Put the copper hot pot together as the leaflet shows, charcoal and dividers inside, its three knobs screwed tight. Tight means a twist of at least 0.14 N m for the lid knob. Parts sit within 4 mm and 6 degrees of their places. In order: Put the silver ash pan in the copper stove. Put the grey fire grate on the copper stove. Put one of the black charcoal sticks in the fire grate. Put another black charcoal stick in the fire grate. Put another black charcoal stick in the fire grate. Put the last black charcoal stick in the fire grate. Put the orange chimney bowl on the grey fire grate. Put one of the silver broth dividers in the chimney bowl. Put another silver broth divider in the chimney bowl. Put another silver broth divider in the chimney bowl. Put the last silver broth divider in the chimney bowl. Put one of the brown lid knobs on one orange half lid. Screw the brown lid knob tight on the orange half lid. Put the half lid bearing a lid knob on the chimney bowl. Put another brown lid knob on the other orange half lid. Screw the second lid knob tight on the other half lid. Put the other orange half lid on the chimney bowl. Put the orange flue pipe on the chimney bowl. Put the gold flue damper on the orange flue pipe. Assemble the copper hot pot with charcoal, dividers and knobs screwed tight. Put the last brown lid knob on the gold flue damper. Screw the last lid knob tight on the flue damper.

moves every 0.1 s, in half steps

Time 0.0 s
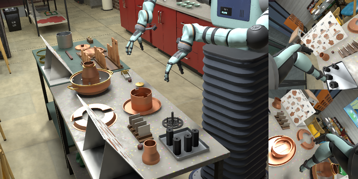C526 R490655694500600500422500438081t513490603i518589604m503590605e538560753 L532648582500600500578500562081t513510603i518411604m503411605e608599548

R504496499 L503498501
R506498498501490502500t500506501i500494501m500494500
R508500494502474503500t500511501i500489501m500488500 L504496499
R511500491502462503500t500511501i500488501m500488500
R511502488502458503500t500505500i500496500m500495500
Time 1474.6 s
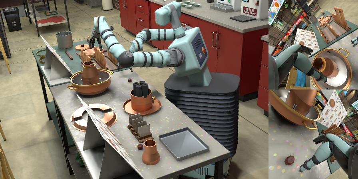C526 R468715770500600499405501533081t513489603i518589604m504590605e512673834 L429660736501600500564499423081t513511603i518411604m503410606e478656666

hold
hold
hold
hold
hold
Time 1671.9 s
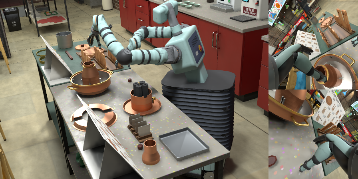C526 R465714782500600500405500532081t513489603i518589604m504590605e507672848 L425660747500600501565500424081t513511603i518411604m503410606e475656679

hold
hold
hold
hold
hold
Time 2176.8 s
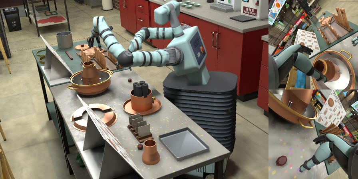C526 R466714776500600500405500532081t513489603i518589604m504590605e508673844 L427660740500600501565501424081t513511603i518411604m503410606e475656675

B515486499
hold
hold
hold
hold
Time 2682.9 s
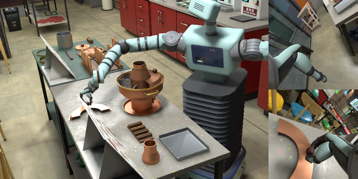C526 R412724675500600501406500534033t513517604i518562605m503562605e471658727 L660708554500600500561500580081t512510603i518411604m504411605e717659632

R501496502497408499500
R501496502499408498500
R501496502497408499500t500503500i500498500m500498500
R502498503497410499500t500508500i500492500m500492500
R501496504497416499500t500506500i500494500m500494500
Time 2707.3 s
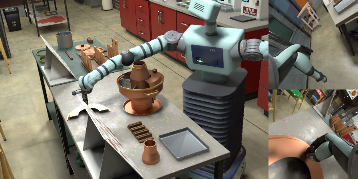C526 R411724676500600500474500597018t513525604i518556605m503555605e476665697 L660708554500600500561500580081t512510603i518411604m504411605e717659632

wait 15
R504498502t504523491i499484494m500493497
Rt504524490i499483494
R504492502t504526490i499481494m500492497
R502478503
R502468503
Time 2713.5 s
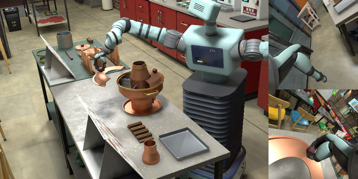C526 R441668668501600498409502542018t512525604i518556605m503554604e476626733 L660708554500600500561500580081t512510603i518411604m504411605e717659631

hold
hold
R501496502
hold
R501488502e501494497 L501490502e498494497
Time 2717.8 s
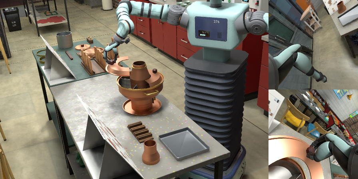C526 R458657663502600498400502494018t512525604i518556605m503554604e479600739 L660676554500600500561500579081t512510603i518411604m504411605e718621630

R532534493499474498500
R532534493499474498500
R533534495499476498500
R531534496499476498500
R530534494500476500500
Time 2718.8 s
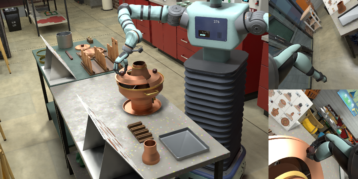C526 R470672660503600499408503461018t512525604i518556605m503554604e478607741 L660676554500600500561500579081t512510603i518411604m504411605e718621630

hold
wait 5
R502498503
R505502504e501496494
R508502504t504525490i499480493m501493498
R508502504
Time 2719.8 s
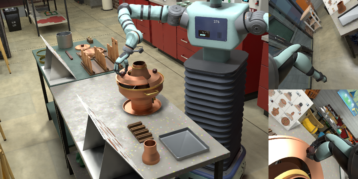C526 R471673660504600499408503462018t512525604i517556605m503554604e478606740 L660676554500600500561500579081t512510603i518411604m504411605e718621630

R508502504
R509502506502500499500
R508502504
R504504502
R501506502
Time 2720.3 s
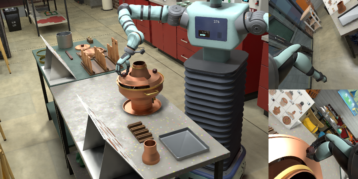C526 R472675660504600500408504462018t513525604i517556605m503554605e478607740 L660676554500600500561500579081t512510603i518411604m504411605e718621630

R499506503
R501506504
R501506504
R501506502
R501506502
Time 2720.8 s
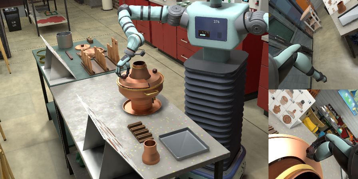C526 R472678661504600500408504462018t513525604i517556605m503554605e478608739 L660676554500600500561500579081t512510603i518411604m504411605e718621630

R501506502
R501506502
R499506503
R499504503
R502502503
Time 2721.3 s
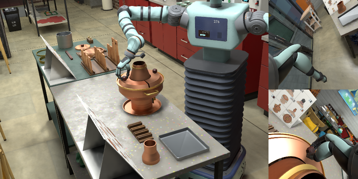C526 R472680661504600500408503462018t513525604i517556605m503554605e478609739 L660676554500600500561500579081t512510603i518411604m504411605e718621630

hold
hold
Rt502525489i500481492m501493497
hold
hold
R501500502
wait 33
Rt501517494i500488496m500495498 L481510486500496500500t500493502i500504501m500504500
Rt500504499i500497499m500499499 L462524468500490500500i500505501m500505500
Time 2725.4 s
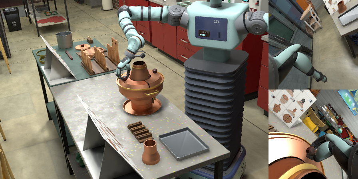C526 R472680661504600500408503462018t513525604i518556605m503554605e478610739 L658677553500600500560500580081t512509603i518412605m504411605e716621628

Rt500499500i500501500m500501500 L448532455500484500500i500505501m500505500e459552450
Rt500499500i499501500m500502500 L438538450498482501500t500498500i500503500m499500500e448578448
Rt500499500i500502500m500502500 L433540446498482501500t500493501i500504501m500501500
R499494503t500498500i500502500m500503500 L433540446498482501500t500499500i500501500m500502500
R499474503t501494500i500506500m500506500 L431540447497482499500t500495501i500503501
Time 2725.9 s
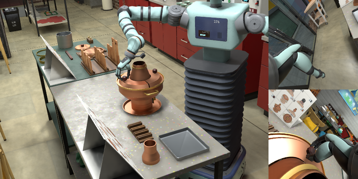C526 R472681660504600500408504462023t512522604i517558605m503556604e478609739 L643687540500600501548499588072t513501605i517418606m503415605e701638614

R499452503t501493500m500505501 L431538447497484499500t500490501i500507501m500504500
R490448507498496501500t500496500i500502500 L434538448498484501500t500501500i500499500m500501500
R477456508499490503500 L439536452497484499500t500497500i500501500m500502500
R463478510499484503500 L452526465497486499500t500507499i500496499m499500500
R456498513499478503500t500501500 L467516479497490499500t500509499i500494499m500496500
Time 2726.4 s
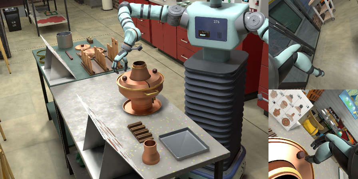C526 R467670662503600500411502455034t513516604i517562605m503562605e479605744 L625699525500600501533499594065t513497605i517421606m503419605e678649605

R450518515499476503500 L483508489t500513498i500490498m500492500
R448532516499476503500
R458530513499480503500
R471522510498486501500 Lm500498500
R484510506498492501500
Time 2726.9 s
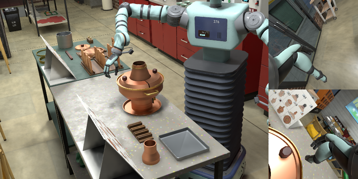C526 R455677665501600500421501438033t513517604i517562605m503562605e479607749 L622700523500600500531500595081t512510603i518411604m503411605e675650604

hold
hold
R501498502
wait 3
L503498501
hold
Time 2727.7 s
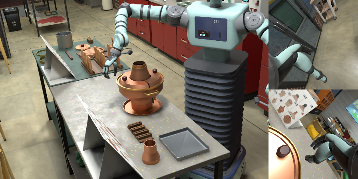C526 R454678665500600500422500437033t513517604i517562605m503562605e479607750 L623700523500600500531500595081t512510603i518411604m503410605e675650604

hold
hold
B500500496
B500499483
B499498465
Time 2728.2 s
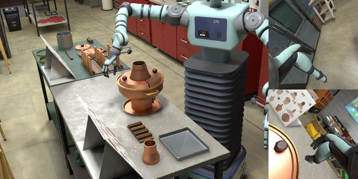C526 R453678671500600500420500440033t513517604i517562605m503562605e480607753 L616701523500600500534500594081t512510603i518411604m503410605e673650602

B498497451
B498497442
B499497440
B499497443
B499498453
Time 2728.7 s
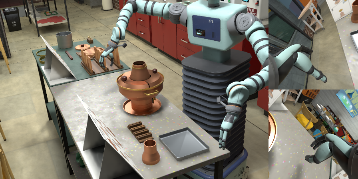C526 R446678707500600499409500459033t513517604i517562605m503562605e491607780 L574700528500600500554500584081t513510603i518411604m503410605e647650593

B499498468
B500499484
B503499488
B508497476
B514495460
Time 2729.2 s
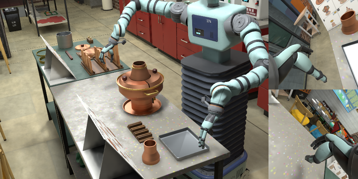C526 R445677722500600500405500468033t513517604i517562605m503562605e496607791 L555700531500600500561500579081t513510603i518411604m503410605e634650590

B518494448
B521492441
B521492441
B518493447
B514495458
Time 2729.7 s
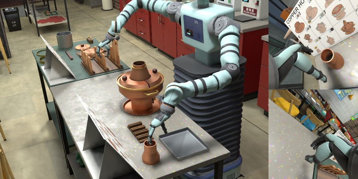C526 R437678753501600499401500488033t513517604i517562605m503562605e504607810 L505701544501600500577499564081t513510603i518411604m503410605e596650584

B509497474
hold
hold
hold
hold
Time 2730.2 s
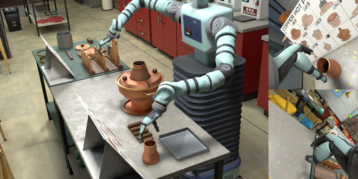C526 R438678758500600499400500491033t513517604i517562605m503562605e506607814 L500700546500600500578500562081t513510603i518411604m503410605e588650584

hold
hold
hold
hold
L503498501t500499501i500502501m500502500
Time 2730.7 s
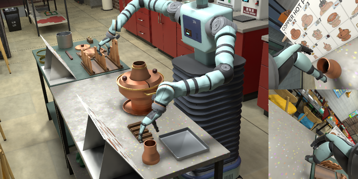C526 R438678758500600499400500491033t513517604i517562605m503562605e506607814 L500700546500600500578500562081t513510603i518411604m503410605e588650584

L503502501t500496501i500505501m500505500
L503520501
L504538502t500495501i500505500m500505500
L502546503m500504500
L501548502t500494500i500505500m500506500
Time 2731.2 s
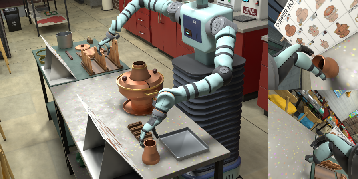C526 R438678758500600500400500491033t513517604i517562605m503562605e506607814 L500708546500600500578500562075t512505604i517418605m503417605e587654586

L503540501t500490500i500509500m500510500
L503528501i500513500m500512500
L503514501t500493499i500512500m500512500
Lt500492500i500505500m500505500
Lt501500500i500501500m500499500
L503498501t500493500i500505500m500501500
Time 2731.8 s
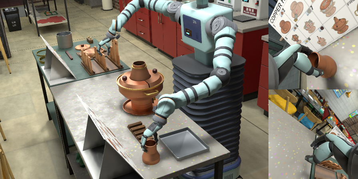C526 R438678758500600499400500491033t513517604i517562605m503562605e506607814 L500715546500600500578500562052t513495605i518430605m503429605e585656588

Lt501485499i500510499m500505499
Lt501480498i500513499m500507499
hold
Lt501480498i500514499m500508499
hold
Li499514498
L501494502
L502472503
L501450509500502500500
L502442528500510500500
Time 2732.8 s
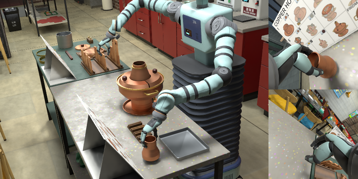C526 R438678757500600500400500491033t513517604i517562605m503562605e506607814 L500710547500600500579500562050t513494605i518431605m503431605e587655587

L500442550500516500500
L500440568501520502500
L497440579501524502500
L496440584502526499500
L495440585502526499500t500479498m501506499
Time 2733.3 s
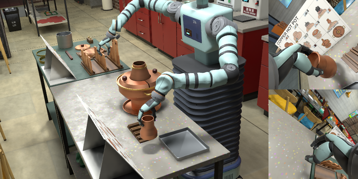C526 R438678758500600499400500491033t513517604i517562605m503562605e506607814 L499693568500600499590500543050t513494605i518431605m503431605e594651583

L496440584502526499500
L497440586502526499500
L497438586503528501500
L497438586503528501500
L496438584500526500500
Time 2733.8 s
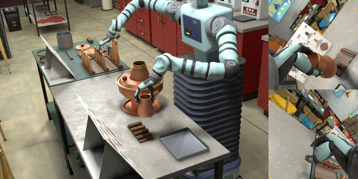C526 R438678758500600500400500491033t513517604i517562605m503562605e506607814 L498678591500600499598500519050t512494605i518431605m504431605e593645581

L496440584500526500500
L496440587502526499500
L496438587502526499500
L496438584503526501500
L496440584503526501500
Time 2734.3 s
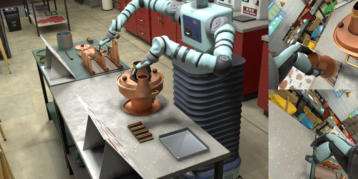C526 R438678758500600500400500491033t513517604i517562605m503562605e506607814 L497662614500600499600500495050t512494605i518431605m504431605e585639581

L497438586502528499500
L497438586502528499500
L496438584501526502500
L498440583501526502500
L499444578502524499500
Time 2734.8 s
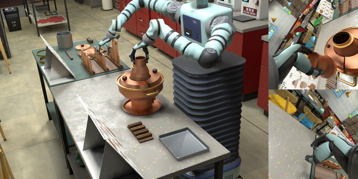C526 R438678758500600500400500491033t513517604i517562605m503562605e506607814 L495646638500600499595500470050t512494605i518431605m504431605e571631584

L499448570502522499500e446478527
L499456563500520500500
L500464558501518502500
L500474560501518502500
L499486563500520500500
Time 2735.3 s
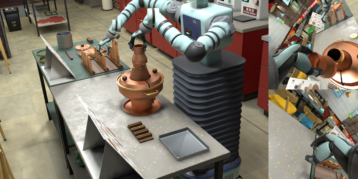C526 R438678758500600499400500491033t513517604i517562605m503562605e506607814 L495638654500600499589500454050t512494605i518431605m504431605e558625591

L498500566502522499500
L498512566503520501500
L500518553501516502500
L502520535500512500500
L503512515t502479498e492522513
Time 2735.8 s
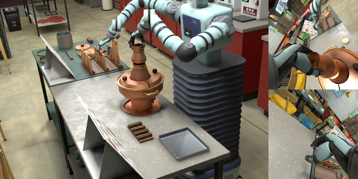C526 R438678758500600499400500491033t513517604i517562605m503562605e506607814 L494642670500600499580499439050t512494605i518431605m504431605e549627599

L504502502
L504496499501500502500
hold
hold
L503500498
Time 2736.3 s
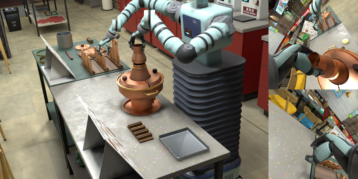C526 R438678758500600499400500491033t513517604i517562605m503562605e506607814 L494643670500600500579500439050t513494605i518431605m504431605e549629600

L503506498
L503508498
L502506499
L502506499
L504506499
